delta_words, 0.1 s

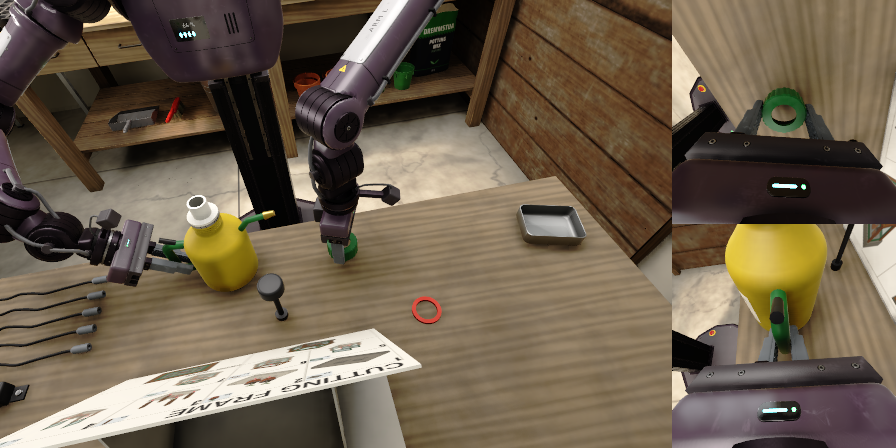R -327 551 380, 78 61 12, 15 0 -99, 16. L -22 554 415, 0 100 1, -21 1 -98, 58. Base. Camera 1375, -5 76 64, 100 6 0

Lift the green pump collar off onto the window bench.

R right 0 tipaway 0 close 16 L right 1 down 20 away 1 tipaway 0 close 10 B500500500
